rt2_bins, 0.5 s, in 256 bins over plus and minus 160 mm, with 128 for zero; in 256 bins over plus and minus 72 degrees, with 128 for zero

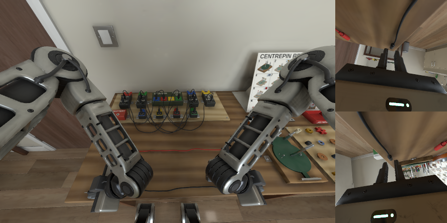R 196 -291 35, 2 -77 -64, 100 3 0, 18. L 179 231 36, -3 76 -65, -100 -4 0, 18. Base. Head 0 47. Camera 120 0 465, 68 0 -73, 0 -100 0

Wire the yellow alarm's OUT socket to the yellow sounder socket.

0 128 119 115 128 128 128 212 127 137 114 128 128 128 212 128 128 128 128 128
